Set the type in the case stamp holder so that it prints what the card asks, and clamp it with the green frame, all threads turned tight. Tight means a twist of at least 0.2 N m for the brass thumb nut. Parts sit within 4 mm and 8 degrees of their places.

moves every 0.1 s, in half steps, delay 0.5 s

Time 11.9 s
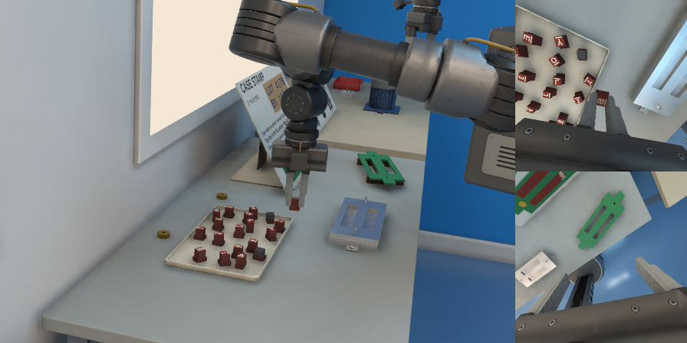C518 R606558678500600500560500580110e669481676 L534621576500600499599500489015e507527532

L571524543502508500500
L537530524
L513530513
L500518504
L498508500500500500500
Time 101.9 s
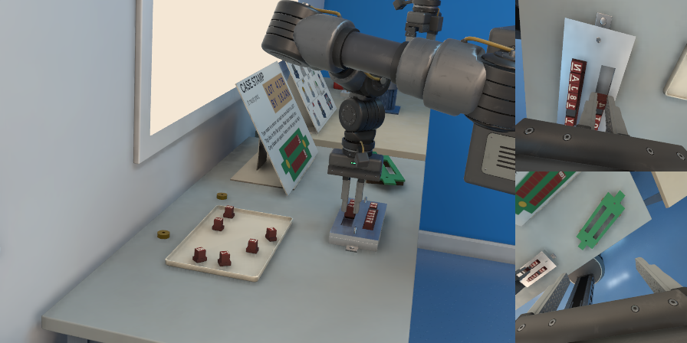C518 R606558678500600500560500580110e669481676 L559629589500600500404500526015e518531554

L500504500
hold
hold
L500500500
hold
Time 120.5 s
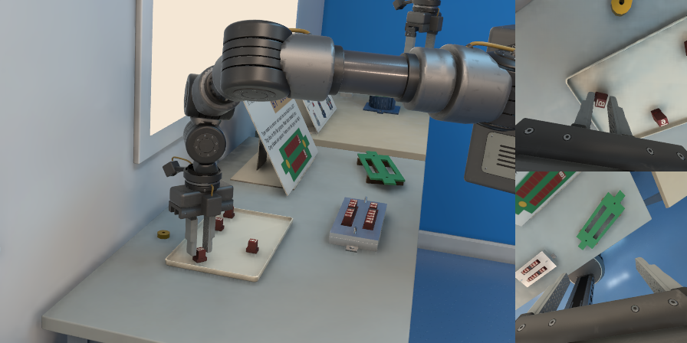C518 R606558678500600500560500580110e669481676 L481634535500600500582500558023e501535485

L500476500
L502450502500498500500
L521442512500482500500
L545450523500462500500
L575464542500436500500
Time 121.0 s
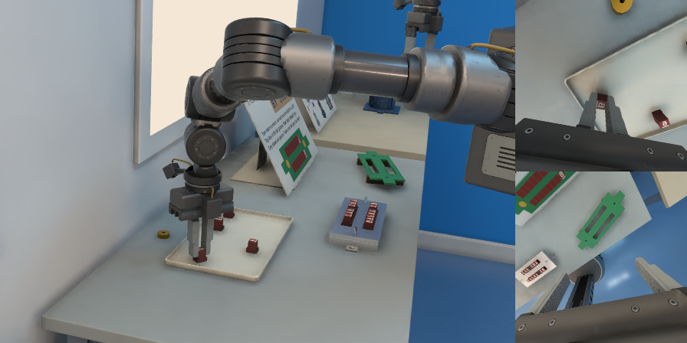C518 R606558678500600500560500580110e669481676 L481634535500600500582500558015e501534486

L599474556500414500500
L616486564500400498500
L620492565500396498500e495498569
L620496565500396498500
L618496566500398498500
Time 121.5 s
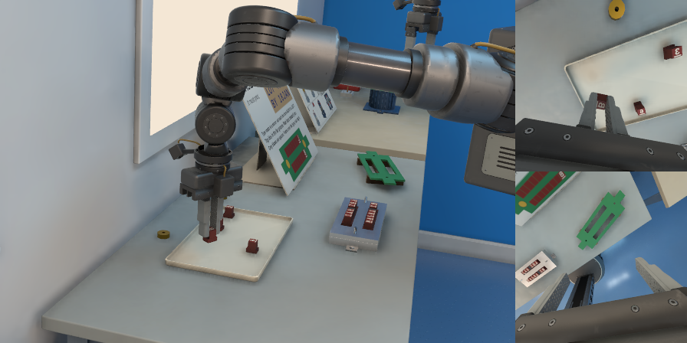C518 R607558678500600500560500580110e669481676 L489623539500600500566500575015e502529485

L618500566500396498500
L616504564500396498500e515488617
L618506566500394498500e526482630
L620506565500394500500
L615508562500398500500
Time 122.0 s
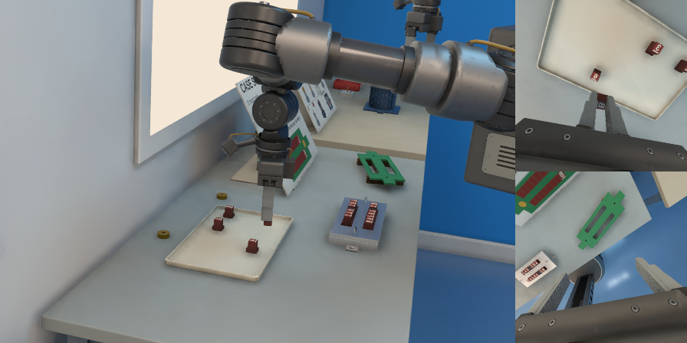C518 R606558678500600500560500580110e669481676 L518620555500600500485500599015e501529502

L592516550500418498500
L562526535500442498500
L530532519500470498500
L511530511502488500500
L500518504
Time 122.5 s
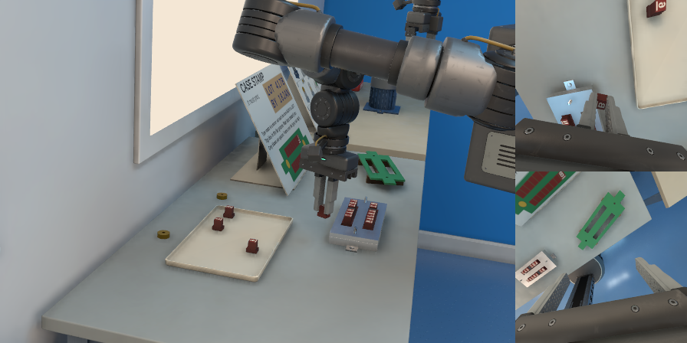C518 R607558678500600500560500580110e668481676 L547622571499600500414499551015e507528533

hold
hold
hold
L500500502
L501502506
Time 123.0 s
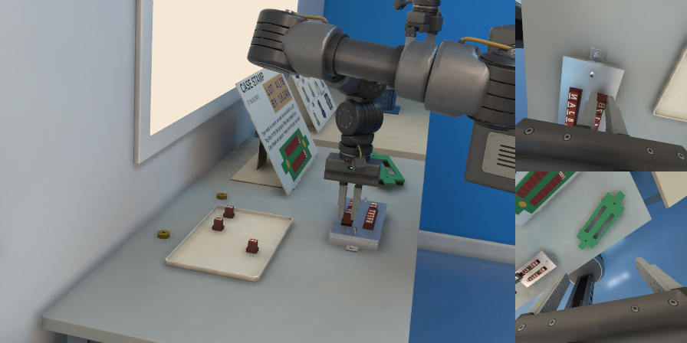C518 R606558678500600500560500580110e669481676 L556628577500600501403500526015e511535543

L501506506
L500510504
L500510502
L502510500
L502508498
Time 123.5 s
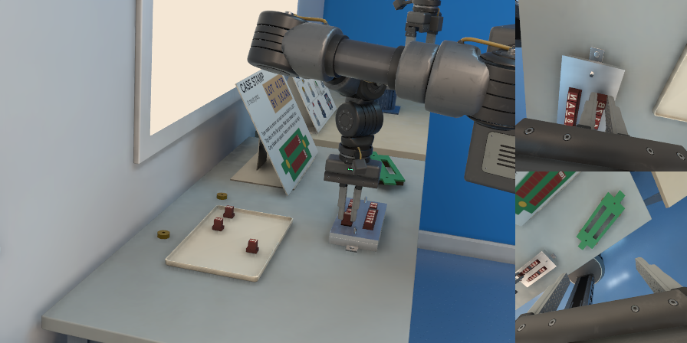C518 R606558678500600500560500580110e669481676 L556628577500600501403500526015e511535544

L500508498
hold
hold
L500502500500500500510
L500502500500500500508
